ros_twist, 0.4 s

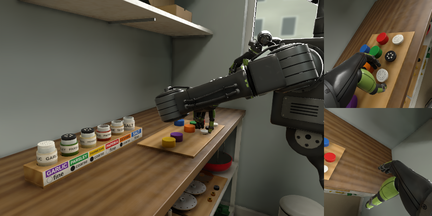R 453 -369 255, 0 -1 -100, 100 0 0, 96, tips 15 -12 123, 21 106 124, 4 106 125, -13 107 122, -28 104 102. L 426 -24 38, 0 1 -100, -94 35 0, 52, tips 15 -13 125, 24 -80 126, 7 -80 125, -10 -40 66, -22 -39 60. Base. Camera -132 811 333, 69 -69 -21, -70 -71 2

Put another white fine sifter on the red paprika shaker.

right_twist: {linear: {x: 0.000, y: 0.000, z: 0.000}, angular: {x: 0.00, y: 0.00, z: 0.00}}
right_gripper: {position: 0.096}
right_thumb: {thumb_x: 0.000, thumb_y: 0.000, thumb_z: 0.000}
right_index: {index_x: 0.000, index_y: 0.000, index_z: 0.000}
right_middle: {middle_x: 0.000, middle_y: 0.000, middle_z: 0.000}
right_ring: {ring_x: 0.000, ring_y: 0.000, ring_z: 0.000}
right_little: {little_x: 0.000, little_y: 0.000, little_z: 0.000}
left_twist: {linear: {x: 0.000, y: -0.001, z: -0.020}, angular: {x: 0.00, y: 0.00, z: 0.00}}
left_gripper: {position: 0.038}
left_thumb: {thumb_x: 0.000, thumb_y: -0.012, thumb_z: 0.000}
left_index: {index_x: 0.000, index_y: 0.016, index_z: 0.000}
left_middle: {middle_x: 0.000, middle_y: 0.015, middle_z: 0.000}
left_ring: {ring_x: 0.000, ring_y: 0.000, ring_z: 0.000}
left_little: {little_x: 0.000, little_y: 0.000, little_z: 0.000}
cmd_vel: {linear: {x: 0.000, y: 0.000}, angular: {z: 0.000}}
